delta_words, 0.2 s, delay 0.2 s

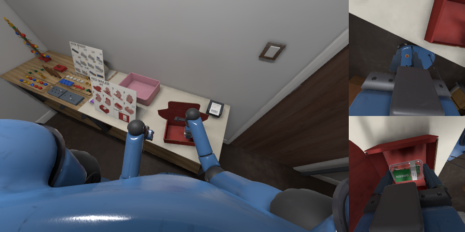R 99 754 351, 0 100 2, -11 2 -99, 81. L -162 688 276, 3 98 18, 99 0 -15, 30. Base. Camera 848, 0 84 54, 100 0 0

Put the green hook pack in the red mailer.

R right 1 down 61 tipnear 1 close 3 L near 1 B500500500
